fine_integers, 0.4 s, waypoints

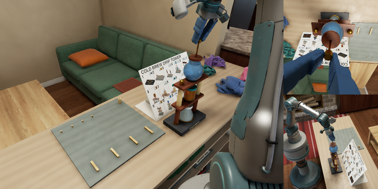R 536 -293 465, 29 -1 -96, 3 100 0, 16. Base. Camera -46 282 713, 73 -39 -56, -47 -88 0
53606,-29255,46468,470,28442,-29,1618,0,0,0

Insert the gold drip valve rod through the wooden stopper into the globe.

53620,-29225,41575,470,28441,-39,1043,-3,-21,1
